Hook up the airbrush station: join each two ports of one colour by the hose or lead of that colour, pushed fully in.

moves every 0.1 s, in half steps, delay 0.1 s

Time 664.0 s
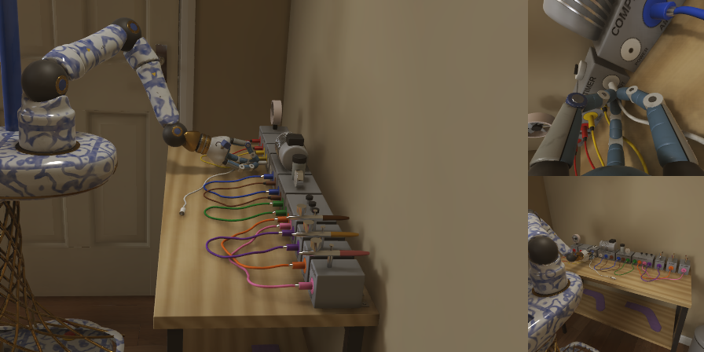C521 R505657695594531510469595497002t500493644i509505645m492505645e402570707

R531498499t500503499i489493494m511494494
R529500498i487493493m512493493
Rt500503499i487492492m513492492
R525502497t500500501i490493495m510494495
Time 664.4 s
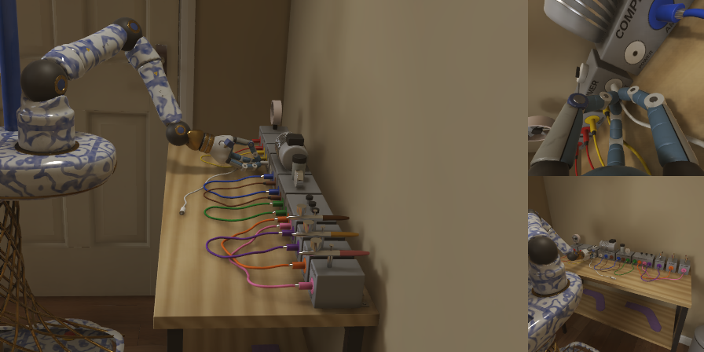C521 R507656695594532510469595497001t500497641i509506645m491506645e403570707

R511504496t500496503i494496498m505496498
R499506496
R491506494t500498502i493495497m507496497
R489504494t500500501i492495496m508496496
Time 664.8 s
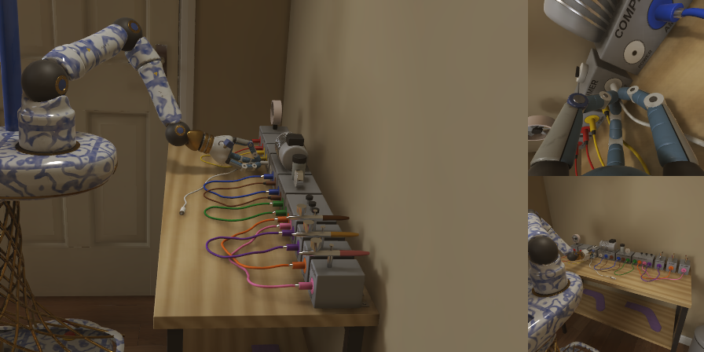C521 R506656695595531510469595497002t500495643i510505646m490504646e402570707

Rt500502499i490496495m509497495
R495500493t500504498i489496494m511496494
Rt500505498i488495494m512496494
Rt500506497i487495493m513496493
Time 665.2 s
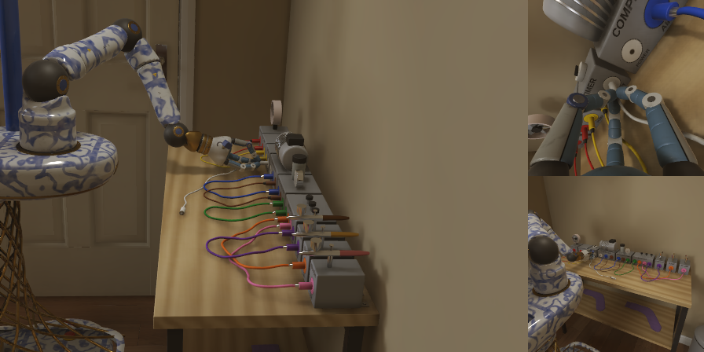C521 R505657695595531510469595497002t500493644i509503646m491503645e402570708

Rt500493500i504502500m496503499
Rt500480498i507504499m489506499
Rt500484494i509506498m487508498
Rt500479499i504503500m492505500
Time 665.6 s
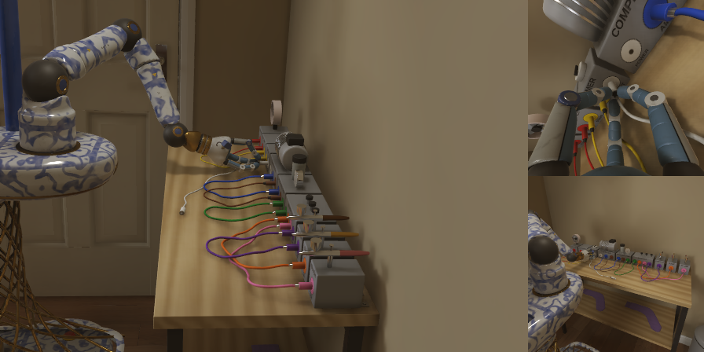C521 R505657695595531510469595497017t500480643i513505645m486505644e402570708

Rt500490503i499501501m501501502
Rt500495506i496499502m506499503
Rm506498502
Rm505498501
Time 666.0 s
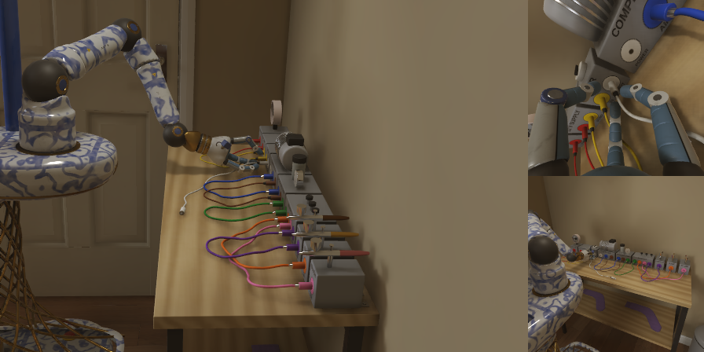C521 R505657695595531510469595497028t500468646i514507646m484508646e401570708

Rm503499500
Ri499500500
hold
hold
R497496495498500510500
